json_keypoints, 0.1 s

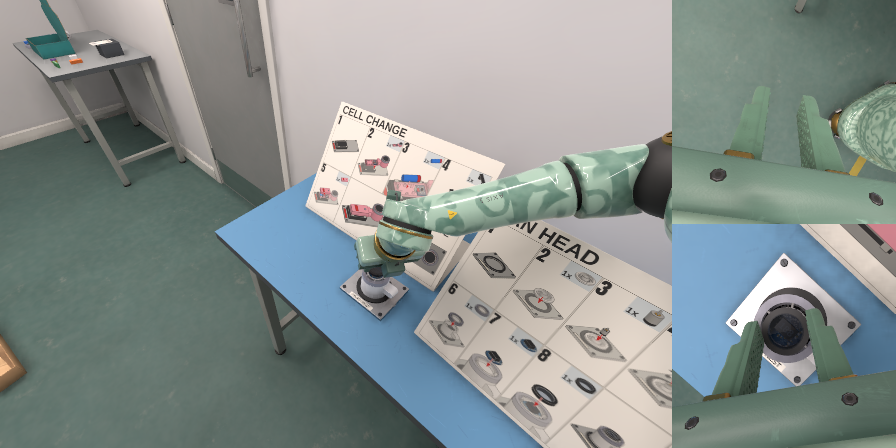R 509 -205 90, 39 -3 -92, -8 -100 -1, 35. L 486 450 275, 32 -27 -91, -65 -76 0, 24. Base. Head -15 44. Camera 150 -21 585, 69 -19 -69, -26 -97 0
{"right": {"points": [461.7, -201.8, 199.9, 510.9, -177.2, 89.7, 506.6, -232.5, 89.4]}, "left": {"points": [448.5, 482.8, 384.2, 472.1, 433.4, 275.2, 500.6, 466.4, 275.2]}, "base": [0.0, 0.0, 0.000], "head": [-0.261, 0.768]}

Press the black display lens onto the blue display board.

{"right": {"points": [461.0, -201.5, 191.4, 509.9, -182.5, 81.2, 506.5, -226.4, 80.9]}, "left": {"points": [448.3, 482.6, 384.5, 471.9, 433.2, 275.5, 500.5, 466.2, 275.4]}}
